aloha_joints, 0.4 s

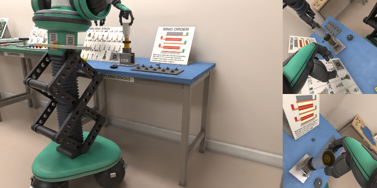R joints 131 11 -113 95 101 -104 142, 468 -49 1043, 0 0 -100, 35 -94 0, 46, tips 7 15 124, 24 76 126, 6 75 125, -10 42 56, -22 41 51. L joints 75 61 -49 101 113 -89 -50, 454 215 1041, 0 0 -100, 0 100 0, 36, tips 15 -21 124, 24 -73 126, 6 -72 125, -10 -40 66, -21 -39 60. Torso joints 241. Base. Camera -790 -1147 1049, 76 58 -30, 61 -79 -1
[1.309, 1.073, -0.862, 1.757, 1.972, -1.562, -0.877, 0.38, 0.015, -0.021, 0.124, 0.024, -0.073, 0.126, 0.006, -0.072, 0.125, -0.010, -0.040, 0.066, -0.021, -0.039, 0.060, 2.293, 0.195, -1.979, 1.656, 1.755, -1.810, 2.481, 0.48, 0.007, 0.015, 0.124, 0.024, 0.076, 0.126, 0.006, 0.075, 0.125, -0.010, 0.042, 0.056, -0.022, 0.041, 0.051, 0.241, 0.000, 0.000, 0.000]

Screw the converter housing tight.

[1.309, 1.073, -0.863, 1.757, 1.972, -1.562, -0.877, 0.38, 0.015, -0.021, 0.124, 0.024, -0.073, 0.126, 0.006, -0.072, 0.125, -0.010, -0.040, 0.066, -0.021, -0.039, 0.060, 2.292, 0.192, -1.978, 1.645, 1.756, -1.811, 2.482, 0.54, 0.007, 0.012, 0.124, 0.024, 0.079, 0.126, 0.006, 0.078, 0.125, -0.010, 0.042, 0.056, -0.021, 0.040, 0.052, 0.241, 0.000, 0.000, 0.000]
